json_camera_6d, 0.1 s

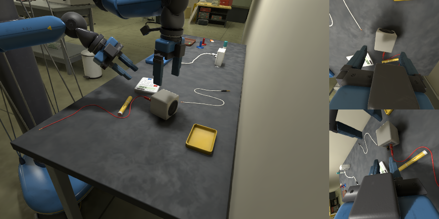R -120 -133 663, 72 58 38, -52 82 -26, 30. L 8 -111 624, -9 82 56, -58 42 -70, 94. Base. Camera 406, 8 -82 -56
{"right": {"position": [-0.120, -0.133, 0.663], "rotation": [0.460, 0.014, -0.888, -0.517, 0.817, -0.256], "gripper": 0.030}, "left": {"position": [0.008, -0.111, 0.624], "rotation": [0.813, 0.385, -0.436, -0.576, 0.421, -0.701], "gripper": 0.094}, "base": [0.000, 0.000, 0.000]}

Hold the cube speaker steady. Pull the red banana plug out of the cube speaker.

{"right": {"position": [-0.121, -0.117, 0.674], "rotation": [0.460, 0.013, -0.888, -0.517, 0.817, -0.256], "gripper": 0.030}, "left": {"position": [0.007, -0.095, 0.634], "rotation": [0.813, 0.385, -0.437, -0.576, 0.421, -0.701], "gripper": 0.094}, "base": [0.000, 0.000, 0.000]}
